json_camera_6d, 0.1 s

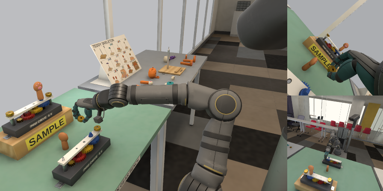R -235 84 775, -34 72 61, -84 -53 15, 18, tips 13 23 104, 20 53 105, 5 54 105. Base. Camera 548, 0 -90 -44
{"arm": {"position": [-0.235, 0.084, 0.775], "rotation": [-0.431, 0.458, -0.777, -0.837, -0.525, 0.154], "gripper": 0.018, "thumb": [0.013, 0.023, 0.104], "index": [0.020, 0.053, 0.105], "middle": [0.005, 0.054, 0.105]}, "base": [0.000, 0.000, 0.000]}

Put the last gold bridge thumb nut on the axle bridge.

{"arm": {"position": [-0.243, 0.116, 0.713], "rotation": [-0.421, 0.410, -0.809, -0.861, -0.462, 0.214], "gripper": 0.003, "thumb": [0.015, 0.043, 0.098], "index": [0.018, 0.043, 0.102], "middle": [0.004, 0.044, 0.102]}, "base": [0.000, 0.000, 0.000]}
